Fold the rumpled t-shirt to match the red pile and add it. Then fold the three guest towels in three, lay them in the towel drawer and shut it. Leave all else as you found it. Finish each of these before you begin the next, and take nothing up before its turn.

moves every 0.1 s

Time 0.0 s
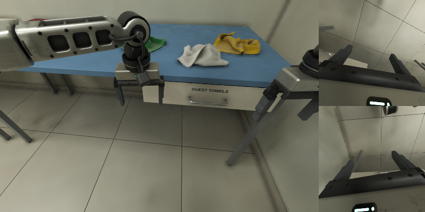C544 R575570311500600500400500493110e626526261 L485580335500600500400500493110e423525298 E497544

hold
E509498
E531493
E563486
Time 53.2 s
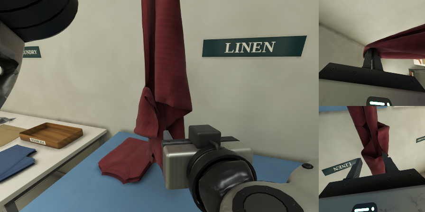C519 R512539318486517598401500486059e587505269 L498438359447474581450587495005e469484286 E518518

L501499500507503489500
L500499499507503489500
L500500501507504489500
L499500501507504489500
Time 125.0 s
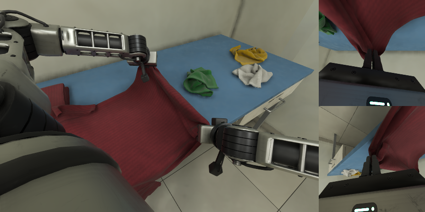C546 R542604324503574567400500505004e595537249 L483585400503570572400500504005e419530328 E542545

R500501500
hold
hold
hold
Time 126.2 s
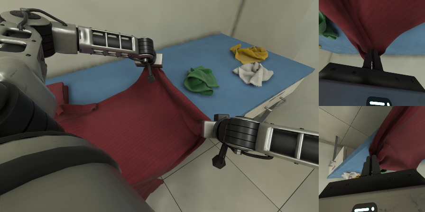C546 R546607329503578563400500505004e594537250 L490592407506571570400500508005e427530333 E542545

R506507507497499500500 L513514511
R506507507498499501500 L512514511499502500500
R507507507498500501500 L512514511499502500500
R507507507498500500500 L512514511498502500500
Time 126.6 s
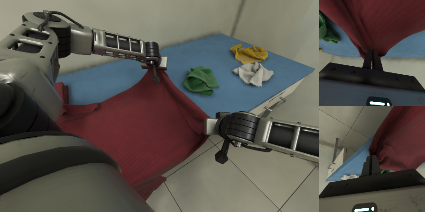C546 R549611332502580560400500504004e593537251 L496599412508573568401500511005e435532337 E542545

R507507507497500500500 L512514511
R506507507497500500500 L512513511499502501500
R504506506497500500500 L513513511498502501500
R503505505497500500500 L512513511497501500500
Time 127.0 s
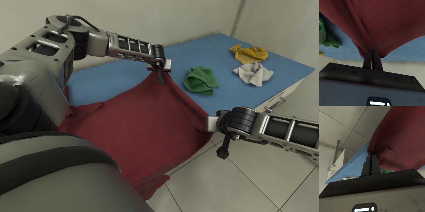C546 R551613335503583556400500505004e591538253 L501605417509575565401500514005e444534339 E542545

R503504504498500500500 L512513511497501500500
R503504504498500500500 L512513510497501501500
R503505504497500500500 L512513510497501501500
R503505504497500500500 L511513510497501500500
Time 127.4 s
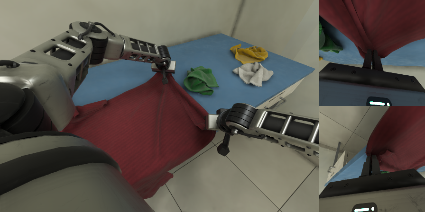C546 R552615337503585553400500505004e589539254 L506611422509579561401500515005e454538341 E542545

R503504505497500500500 L511513511497501500500
R502504504 L511512510497501501500
R501502502499500500500 L507508506
R501501501
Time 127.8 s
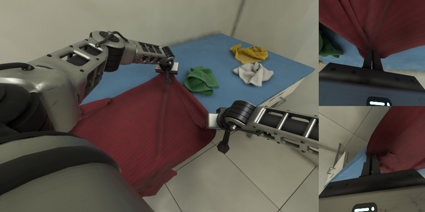C546 R553617338503586550400500505004e587540255 L510615425509581558401500516005e464543341 E542545

hold
hold
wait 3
L500499500
hold
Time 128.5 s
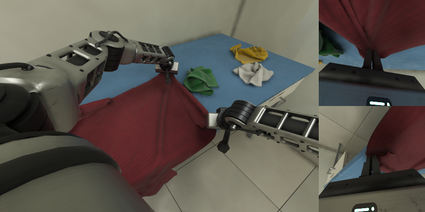C546 R553617338503586550400500505004e587540255 L510615425509581558401500516005e464543341 E542545

hold
hold
R500500500500500500511 L501501500500500500512
hold
hold
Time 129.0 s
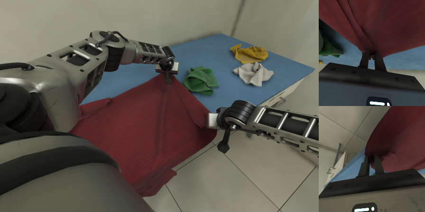C546 R553617338503586550400500505015e587540255 L510615425509581558401500516017e464543341 E542545

hold
R500500500500500500515 L500500500500500500517
hold
hold
hold
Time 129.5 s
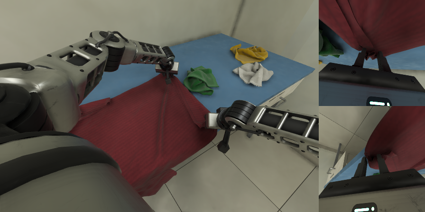C546 R553617338503586550400500505030e587540255 L510615425509581558401500516034e464543341 E542545

R501496499 L500496500
R503488497 L500489500
R504483496 L499484500
R504482496 L499483500
